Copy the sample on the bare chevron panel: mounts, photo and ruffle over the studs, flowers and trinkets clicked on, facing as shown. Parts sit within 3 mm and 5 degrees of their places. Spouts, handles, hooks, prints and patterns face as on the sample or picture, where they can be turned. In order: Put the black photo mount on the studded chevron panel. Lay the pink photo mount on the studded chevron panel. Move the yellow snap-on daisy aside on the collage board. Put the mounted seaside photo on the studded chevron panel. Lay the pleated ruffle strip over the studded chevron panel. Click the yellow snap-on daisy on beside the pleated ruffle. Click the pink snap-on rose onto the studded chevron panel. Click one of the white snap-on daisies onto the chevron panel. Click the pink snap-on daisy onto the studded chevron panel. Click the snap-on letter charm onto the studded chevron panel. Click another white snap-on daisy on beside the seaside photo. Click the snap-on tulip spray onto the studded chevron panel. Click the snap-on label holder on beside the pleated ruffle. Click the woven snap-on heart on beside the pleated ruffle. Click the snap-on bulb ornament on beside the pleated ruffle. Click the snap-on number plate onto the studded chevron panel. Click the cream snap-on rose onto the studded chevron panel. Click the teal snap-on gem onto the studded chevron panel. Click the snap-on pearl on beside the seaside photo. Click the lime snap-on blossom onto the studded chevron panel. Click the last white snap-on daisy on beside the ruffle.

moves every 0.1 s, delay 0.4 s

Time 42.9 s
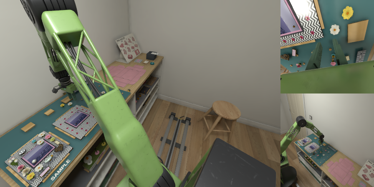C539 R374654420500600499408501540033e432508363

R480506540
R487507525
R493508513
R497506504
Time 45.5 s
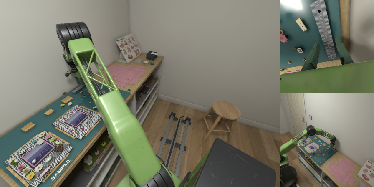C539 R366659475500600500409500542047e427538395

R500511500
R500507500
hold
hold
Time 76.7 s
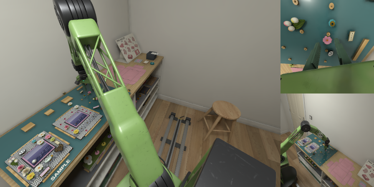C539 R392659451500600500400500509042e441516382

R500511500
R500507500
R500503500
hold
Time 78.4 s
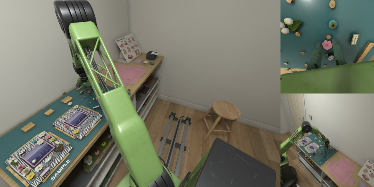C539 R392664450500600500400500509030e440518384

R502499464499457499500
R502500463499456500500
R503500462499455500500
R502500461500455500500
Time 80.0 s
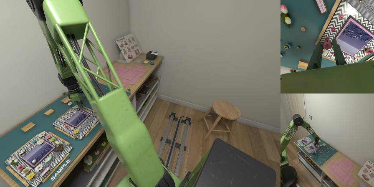C539 R395658402500600500533500405030e441499356

hold
hold
R500505500
R500509500
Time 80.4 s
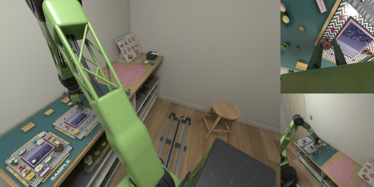C539 R395659402500600500534500406030e440499356

R500510500
R500508500
R500509500
R500510500
R500506500
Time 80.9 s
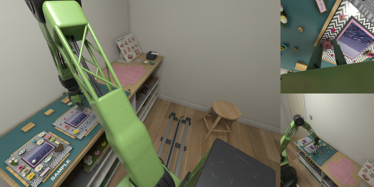C539 R395661402500600500534500406030e439500357

hold
R500503500
R500501500
hold
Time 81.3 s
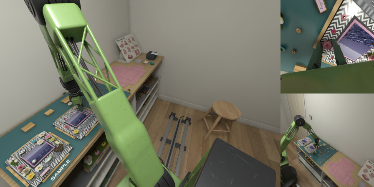C539 R395664402500600500534500406030e438502359

hold
R500500500500500500510
R500500500500500500507
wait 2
R500497500
R500490500
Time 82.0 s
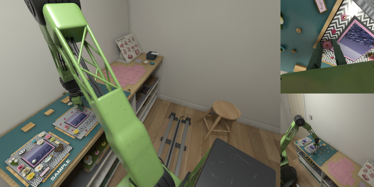C539 R395664402500600501534501406033e438502359

R498484504500502500500
R495482511500504500500
R490487525500508500508
R484494540500514500500
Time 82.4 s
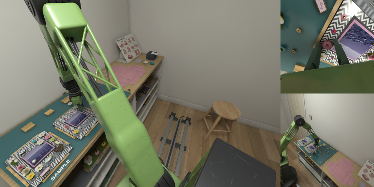C539 R395663402500600500534500406037e438502359

R478500552499518500500
R475501558500520500500
R475500561500520500500
R475500561500520500500
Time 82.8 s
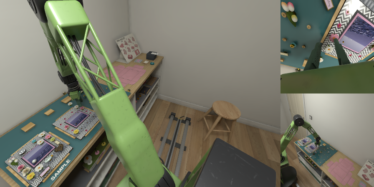C539 R392656410500600501525501403043e440500358

R477501558501520500500
R479500551501518500500
R483502538501513501500
R491506522501507501500
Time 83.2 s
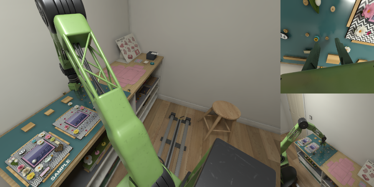C539 R382657434500600499497499400045e436510371

R496505509501503500500
R498504504
hold
hold
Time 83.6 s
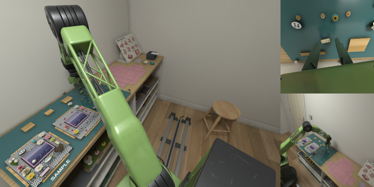C539 R374657453500600500474500403045e431522382

hold
hold
R500506500
R499513500
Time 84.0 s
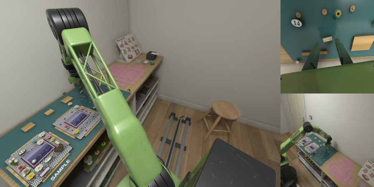C539 R373659455500600500473500404045e430525384

R499518500
R500517500
R500513500
R500509500
hold
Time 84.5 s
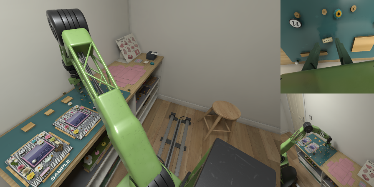C539 R373661455500600500473500404045e430526385

R500501500
R500500500500500500481
hold
hold
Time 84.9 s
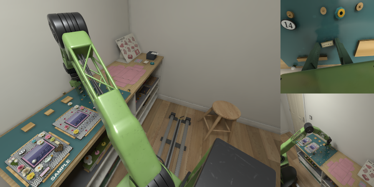C539 R373667455500600500473500404045e428529387

hold
hold
hold
hold
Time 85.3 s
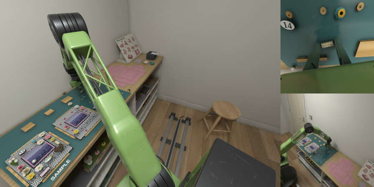C539 R373667455500600500473500404036e428529387

hold
R501494498500499500500
R504488494500496500500
R510478484500490500500
R517474473500482500500
R525478461500474500500
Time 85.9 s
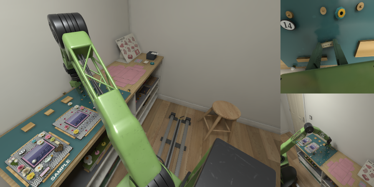C539 R373667455501600500473500404033e428529387

R531489453499469500500
R533497449499466500500
R534498447499466500500
R534500447500466499500
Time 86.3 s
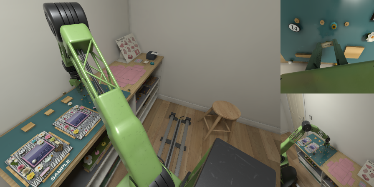C539 R378658446500600501492501400033e432520381

R533500448500465499500
R533500448499465499500
R533500449499466499500
R529504455499470500500
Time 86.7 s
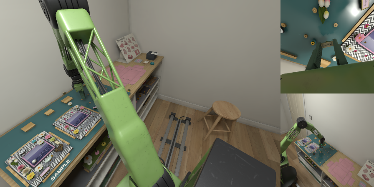C539 R392656425499600500541501409033e440506369

R524507463499476500500
R515509477500484500500
R507508488500492500500
R502506495499497499500
